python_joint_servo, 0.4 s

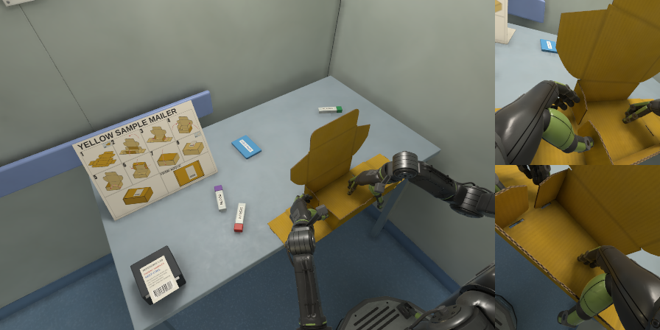R joints 39 14 -41 108 26 -105 36, 451 -50 810, -21 -3 -98, 95 22 -22, 96, tips 16 -8 122, 21 104 125, 4 107 125, -13 107 121, -28 104 102. L joints 16 36 -16 110 61 -52 46, 496 133 843, 5 -81 -58, -100 -7 1, 66, tips 15 -6 125, 21 -87 125, 4 -87 125, -12 -88 122, -28 -91 109. Torso joints 340. Base. Camera 122 569 1687, 59 -30 -75, -50 -87 -5
right.servo_j([0.687, 0.239, -0.720, 1.883, 0.458, -1.836, 0.635])
right.gripper.move(0.096)
right.move_thumb(0.016, -0.008, 0.122)
right.move_index(0.021, 0.104, 0.125)
right.move_middle(0.004, 0.107, 0.125)
right.move_ring(-0.013, 0.107, 0.121)
right.move_little(-0.028, 0.104, 0.102)
left.servo_j([0.271, 0.627, -0.275, 1.917, 1.070, -0.915, 0.808])
left.gripper.move(0.066)
left.move_thumb(0.015, -0.006, 0.125)
left.move_index(0.021, -0.087, 0.125)
left.move_middle(0.004, -0.087, 0.125)
left.move_ring(-0.012, -0.088, 0.122)
left.move_little(-0.028, -0.091, 0.109)
torso.move(0.340)
base.move(0.000, 0.000, 0.000)

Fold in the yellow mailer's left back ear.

right.servo_j([0.674, 0.237, -0.723, 1.847, 0.464, -1.825, 0.633])
right.move_thumb(0.016, -0.008, 0.123)
right.move_index(0.021, 0.106, 0.124)
right.move_middle(0.005, 0.112, 0.125)
right.move_ring(-0.013, 0.106, 0.121)
left.servo_j([0.302, 0.538, -0.344, 1.926, 0.928, -0.928, 0.887])
left.gripper.move(0.096)
left.move_thumb(0.015, 0.011, 0.124)
left.move_index(0.022, -0.104, 0.125)
left.move_middle(0.004, -0.098, 0.125)
left.move_ring(-0.012, -0.099, 0.122)
left.move_little(-0.028, -0.099, 0.105)
